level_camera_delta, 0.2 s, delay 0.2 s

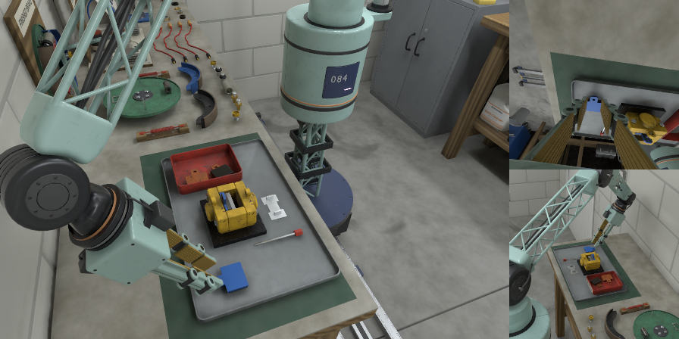R -88 573 339, 47 87 18, -34 -2 94, 36. Base. Camera 637, 0 68 74, 100 -1 0

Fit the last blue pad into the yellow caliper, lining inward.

R501504500498501500500 B500500500
